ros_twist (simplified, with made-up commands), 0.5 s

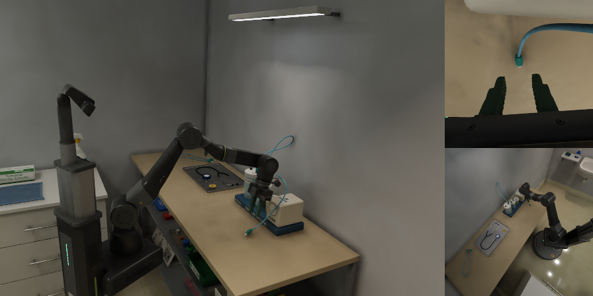R 435 -431 110, -26 8 -96, -32 -95 0, 34. Base. Camera -789 -1113 833, 78 56 -29, 59 -81 4

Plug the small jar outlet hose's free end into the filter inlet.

twist: {linear: {x: -0.039, y: 0.011, z: -0.134}, angular: {x: 0.00, y: 0.00, z: 0.00}}
gripper: {position: 0.030}
cmd_vel: {linear: {x: 0.000, y: 0.000}, angular: {z: 0.000}}
